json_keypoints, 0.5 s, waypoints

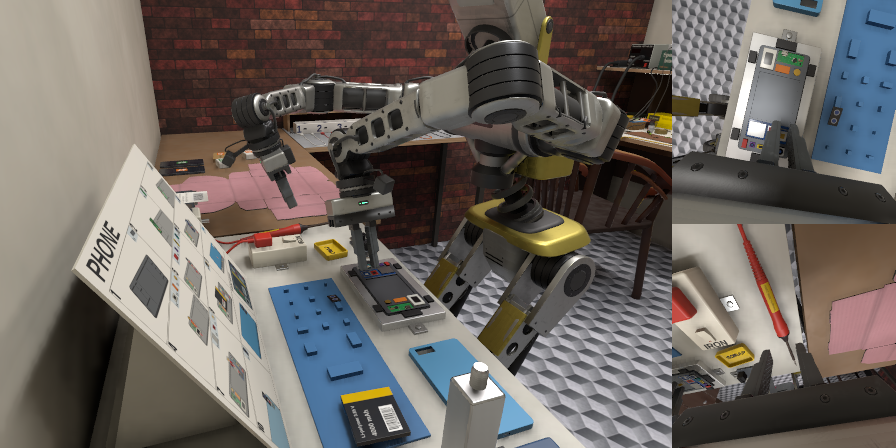R 465 -157 87, -34 4 -94, -11 -99 0, 33. L 409 115 48, -3 35 -94, 99 -10 -6, 11. Base. Camera 743 719 409, -38 -84 -39, -91 41 0
{"right": {"points": [506.0, -161.6, 199.7, 467.9, -130.8, 86.9, 462.2, -183.6, 86.9]}, "left": {"points": [412.0, 72.8, 160.3, 424.6, 113.2, 46.9, 393.3, 116.2, 48.9]}, "base": [0.0, 0.0, 0.000]}

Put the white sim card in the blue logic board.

{"right": {"points": [505.0, -161.0, 200.2, 468.0, -130.8, 87.0, 462.1, -183.5, 87.2]}, "left": {"points": [410.1, 71.3, 160.2, 421.3, 111.7, 46.7, 391.7, 114.5, 48.8]}, "base": [-0.5, 0.1, 0.000]}
